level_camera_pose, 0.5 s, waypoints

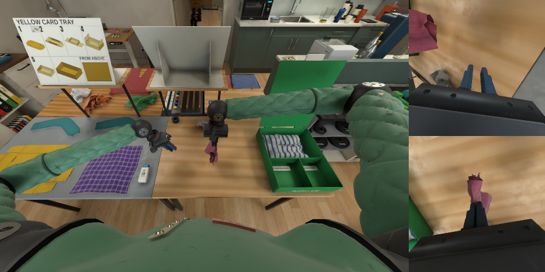R 52 583 399, -1 100 -8, -100 -1 1, 2. L -180 663 418, 54 84 0, -84 54 1, 18. Base. Head 0 52. Camera 763, 0 79 61, 100 0 0
R513646350499600492400499501002 L455666355554584500416554501018 B500500500 E500500

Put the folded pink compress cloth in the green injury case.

R560637340499599487400500501000 E500499
